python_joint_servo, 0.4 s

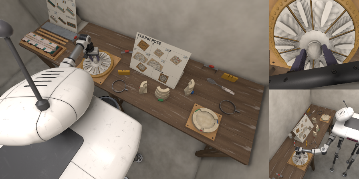R joints -90 91 92 77 89 88 163, 614 480 77, 0 0 -100, -51 86 0, 45. Torso joints 666. Base. Camera 167 -247 965, 36 29 -89, 50 -86 -7
arm.servo_j([-1.577, 1.587, 1.607, 1.337, 1.549, 1.541, 2.851])
arm.gripper.move(0.045)
torso.move(0.666)
base.move(0.000, 0.000, 0.000)

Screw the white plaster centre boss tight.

arm.servo_j([-1.576, 1.586, 1.607, 1.335, 1.549, 1.542, 2.386])
